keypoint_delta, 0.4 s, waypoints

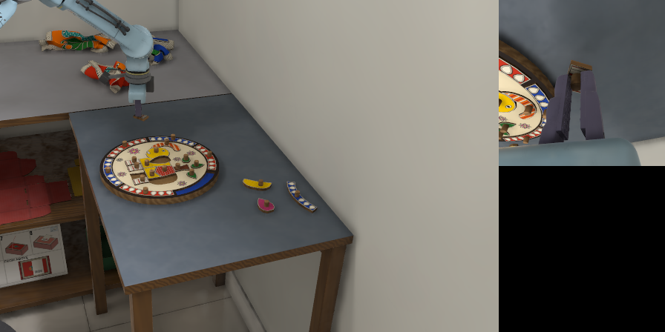R -262 761 1489, -1 100 0, -12 0 99, 11. Base. Camera 831, 3 53 85, 100 -6 0

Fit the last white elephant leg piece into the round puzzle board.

R511500450489499511510499489
